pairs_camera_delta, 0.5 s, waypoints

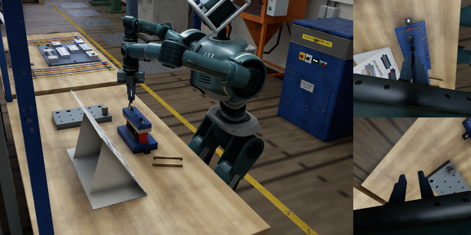R -225 -267 1841, -3 90 44, -7 43 -90, 26. L -196 -88 1592, -3 90 43, 100 3 2, 5. Base. Camera 809, 4 -90 -43

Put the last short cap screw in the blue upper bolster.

R: position x=+0 y=+0 z=+0 | L: position x=+1 y=+18 z=+9 rotation rx=+1.1 ry=-13.8 rz=-6.6 grip=-5 | base forward=+0 left=+0 turn_left=+0.0
